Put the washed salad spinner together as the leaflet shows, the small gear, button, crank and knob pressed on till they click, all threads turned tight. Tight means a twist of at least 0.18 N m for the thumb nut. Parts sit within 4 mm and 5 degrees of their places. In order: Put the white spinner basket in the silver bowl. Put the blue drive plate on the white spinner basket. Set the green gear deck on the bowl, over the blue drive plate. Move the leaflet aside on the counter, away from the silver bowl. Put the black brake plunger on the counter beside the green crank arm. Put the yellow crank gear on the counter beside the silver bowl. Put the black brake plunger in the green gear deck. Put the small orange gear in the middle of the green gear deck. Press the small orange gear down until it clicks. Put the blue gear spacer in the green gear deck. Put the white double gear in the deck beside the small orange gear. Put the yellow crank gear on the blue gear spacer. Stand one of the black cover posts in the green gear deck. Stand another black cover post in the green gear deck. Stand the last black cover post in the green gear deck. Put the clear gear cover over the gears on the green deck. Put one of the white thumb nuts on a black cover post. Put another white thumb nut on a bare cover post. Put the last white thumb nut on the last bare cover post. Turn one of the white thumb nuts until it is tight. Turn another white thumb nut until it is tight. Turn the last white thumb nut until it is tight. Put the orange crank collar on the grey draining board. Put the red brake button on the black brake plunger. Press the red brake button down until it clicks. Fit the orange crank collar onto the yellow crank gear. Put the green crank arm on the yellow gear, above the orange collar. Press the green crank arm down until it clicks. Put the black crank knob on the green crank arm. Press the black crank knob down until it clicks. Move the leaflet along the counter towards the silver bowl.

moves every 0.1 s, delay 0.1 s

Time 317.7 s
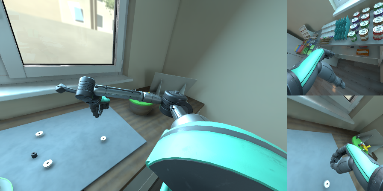C526 R457585361500600504505496600005t515536624i524556625m506555625r490543556l478542551e541546345 L380563176499600500600501498096t515512623i521394624m504394625r487393622l472396602e438578129 E441520

R538486536501509500500
R539485536500509500500t500514495
R539485537500509499500
R538486537500508500500
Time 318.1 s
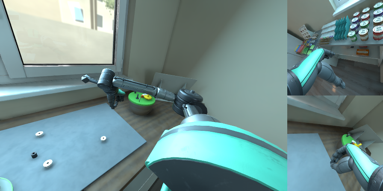C526 R473580377501600504518496598005t515536624i524556625m506555625r490543556l478542551e553542343 L380563176499600500600501498096t515512623i521394624m504394625r487393622l472396602e438578129 E441520

R538486537501508500500
R539486536501507500500
R538486535501506500500
R536488534500506500500
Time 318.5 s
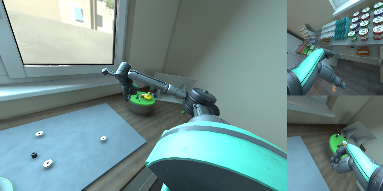C526 R488574392501600505529495596005t515536624i524556625m506555625r490543556l478542551e562538340 L380563176499600500600501498096t515512623i521394624m504394625r487393622l472396602e438578129 E441520

R532490531500505499500
R527493526500503499500
R521497520501502500500
R514502513
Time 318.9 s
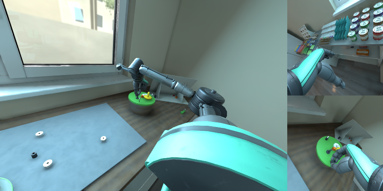C526 R502570405502600504535496594005t515536624i524556625m506555625r490543556l478542551e567536338 L380563176499600500600501498096t515512623i521394624m504394625r487393622l472396602e438578129 E441520

R508503507
R504502503
hold
hold
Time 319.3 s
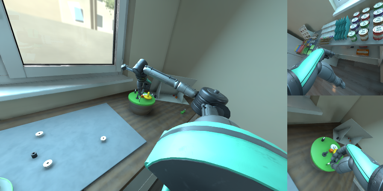C526 R506570409502600505536495593005t515536624i524556625m506555625r490543556l478542551e568536337 L380563176499600500600501498096t515512623i521394624m504394625r487393622l472396602e438578129 E441520

hold
R500502500
R499505500
R499507500
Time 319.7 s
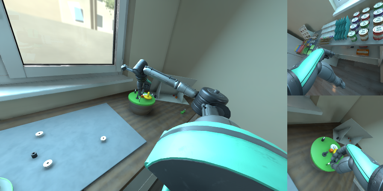C526 R506571409502600505536495593005t515536624i524556625m506555625r490543556l478542551e568536337 L380563176499600500600501498096t515512623i521394624m504394625r487393622l472396602e438578129 E441520

R499506500500500501500
R501505500
R501504500
R501503500
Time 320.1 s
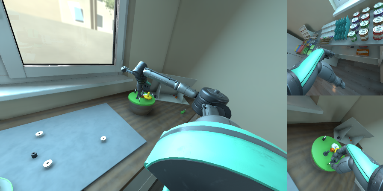C526 R506574409501600505536495593005t515536624i524556625m506555625r490543556l478542551e569536337 L380563176499600500600501498096t515512623i521394624m504394625r487393622l472396602e438578129 E441520

R501503501t499513495m500495498
R501503500
R500503500
hold
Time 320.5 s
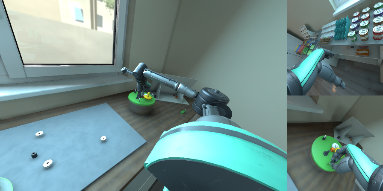C526 R506575409501600505536495593005t514536624i524556625m506555625r490543556l478542551e569536336 L380563176499600500600501498096t515512623i521394624m504394625r487393622l472396602e438578129 E441520

hold
hold
R500498500
R500496500
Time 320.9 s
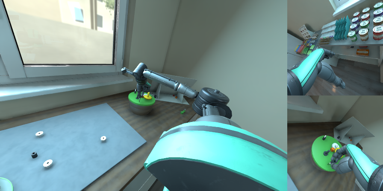C526 R506575409501600505536495593005t514536624i524556625m506555625r490543556l478542551e569536337 L380563176499600500600501498096t515512623i521394624m504394625r487393622l472396602e438578129 E441520

R501496500
R502499500500500501500
hold
hold
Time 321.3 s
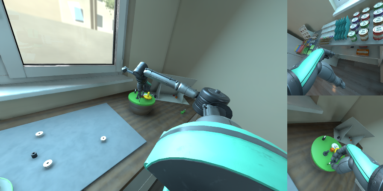C526 R506574409500600505536495593005t514536624i524556625m506556625r490543556l478542551e569536336 L380563176499600500600501498096t515512623i521394624m504394625r487393622l472396602e438578129 E441520

R500501500
R500502501
R500503500
R500503500t501513496m500494497
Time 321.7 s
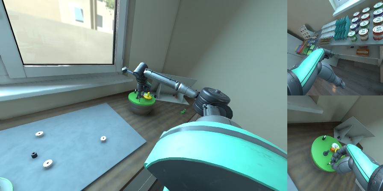C526 R506575409500600505536495593005t514536624i524556625m506556625r490543556l478542551e570536336 L380563176499600500600501498096t515512623i521394624m504394625r487393622l472396602e438578129 E441520

hold
hold
R500500499
hold
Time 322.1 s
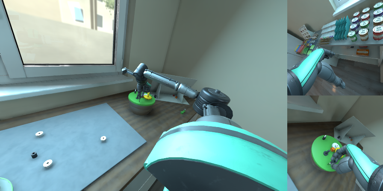C526 R506576409500600505536495593005t514536624i524556625m506555625r490543556l478542551e570536336 L380563176499600500600501498096t515512623i521394624m504394625r487393622l472396602e438578129 E441520

hold
R501499500
hold
hold
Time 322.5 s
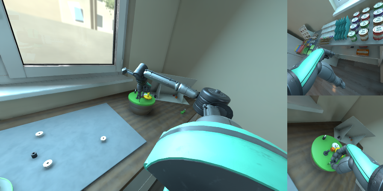C526 R507576409500600505536495593005t514536624i524556625m507555625r490543556l478542551e570535336 L380563176499600500600501498096t515512623i521394624m504394625r487393622l472396602e438578129 E441520

R500500501
hold
R499500500
hold
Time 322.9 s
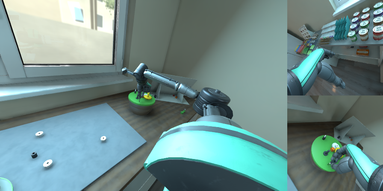C526 R507576409500600505536495593005t514536624i524556625m507555625r490543556l478542551e570536336 L380563176499600500600501498096t515512623i521394624m504394625r487393622l472396602e438578129 E441520

hold
R500500499
R500501499
R501502500t502513496
